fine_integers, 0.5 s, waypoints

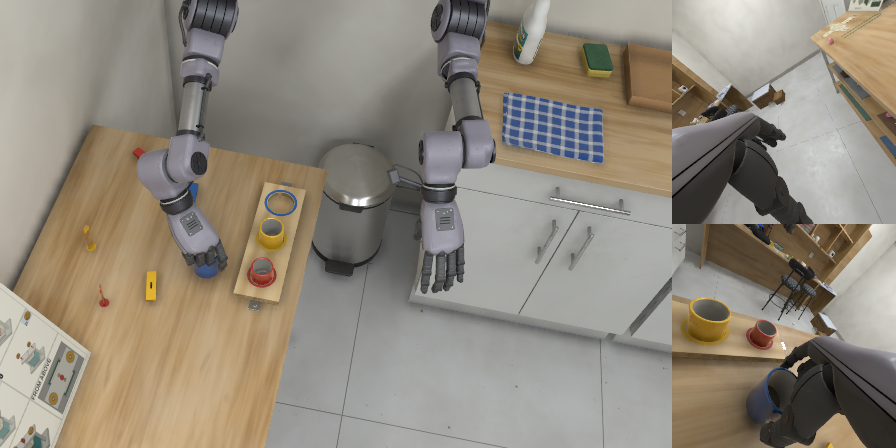R 476 -380 51, 0 0 -100, 83 56 0, 48, tips 15 4 124, 24 89 126, 5 44 74, -11 40 66, -27 38 60. L 621 29 202, 0 0 -100, -100 0 0, 96, tips 15 12 123, 26 -105 124, 5 -106 125, -16 -106 122, -40 -102 103. Base. Camera 1383 -379 1452, -56 16 -81, 15 98 10
47564,-38002,5065,-14660,-27784,18,4767,1506,372,12421,2435,8921,12555,500,4358,7446,-1133,4040,6629,-2702,3753,5971,62135,2885,20192,-22233,22191,2,9600,1504,1200,12308,2592,-10544,12443,500,-10620,12530,-1612,-10633,12168,-3972,-10202,10318,0,0,0

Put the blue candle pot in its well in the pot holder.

47617,-38115,5050,-14668,-27788,35,4722,1549,291,12452,2434,8812,12577,500,4337,7443,-1153,4036,6581,-2739,3790,5974,62131,2886,20186,-22237,22192,3,9600,1500,1199,12308,2592,-10544,12443,500,-10620,12530,-1612,-10633,12168,-3972,-10202,10319,-18,-14,-3
